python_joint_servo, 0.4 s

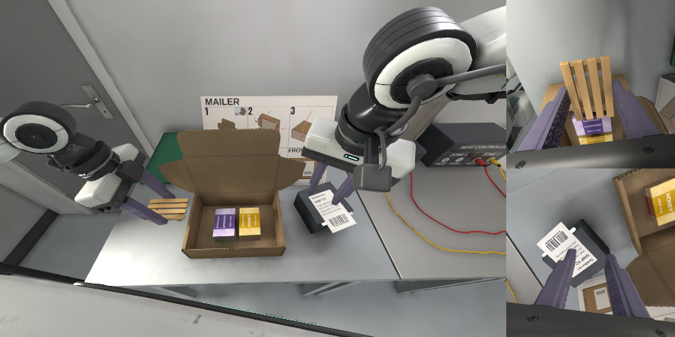R joints 124 32 -107 122 -72 80 -75, 366 -109 1062, 13 -5 -99, 35 94 0, 40. L joints 89 87 -89 134 99 -75 -33, 319 265 977, 6 -29 -95, 98 18 0, 57. Torso joints 401. Base. Head 9 49. Camera 147 12 1367, 65 10 -75, 15 -99 0
right.servo_j([2.165, 0.552, -1.859, 2.133, -1.257, 1.389, -1.304])
right.gripper.move(0.040)
left.servo_j([1.548, 1.512, -1.555, 2.346, 1.724, -1.310, -0.574])
left.gripper.move(0.057)
torso.move(0.401)
base.move(0.000, 0.000, 0.000)
head.move(0.150, 0.852)

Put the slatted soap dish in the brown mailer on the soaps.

right.servo_j([2.157, 0.554, -1.858, 2.136, -1.265, 1.388, -1.300])
left.servo_j([1.627, 1.152, -1.650, 2.385, 1.616, -1.230, -0.167])
left.gripper.move(0.051)
torso.move(0.403)
